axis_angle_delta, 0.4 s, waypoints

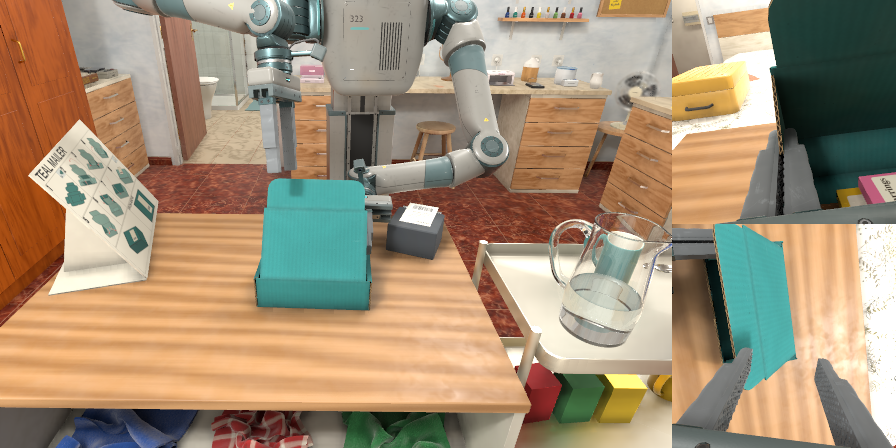R 637 -265 275, 31 4 -95, 88 -39 27, 64. L 666 -106 105, 98 -12 -14, -12 -99 2, 3. Base. Camera 1388 -241 547, -88 9 -47, 10 100 1

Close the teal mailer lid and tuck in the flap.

right position: 3.4 6.6 -2.8; rotation: -0.47 0.36 0.81 16.0; gripper: 7.3
left position: 0.1 0.1 -0.1; rotation: -0.37 0.87 0.32 0.4; gripper: 0.5
base: 0.0 -0.1 0.0
